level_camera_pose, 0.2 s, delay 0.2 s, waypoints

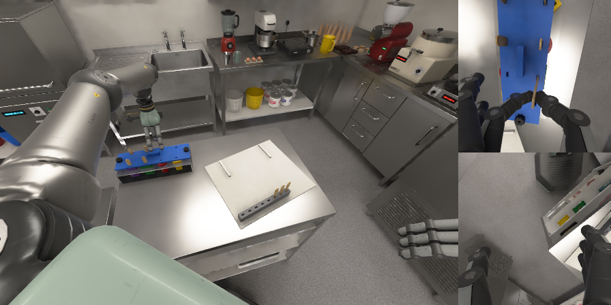R 413 383 81, 0 100 0, -90 0 43, 126, tips 0 -75 145, 23 74 147, 0 74 147, -23 74 147. L -336 581 630, 2 99 -11, -22 11 97, 0, tips 0 9 144, 23 -78 145, 0 -7 146, -23 -77 145. Base. Head 25 47. Camera 750, 0 74 68, 100 0 0
R603596270500600500410500543126t500500500i500500500m500500500r500500500 L416645408502599489478511597000t500500500i500500500m500500500r500500500 B500500500 E500500

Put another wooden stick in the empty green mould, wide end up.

L416656408502600491477509597000t500494497m500512495 E499500
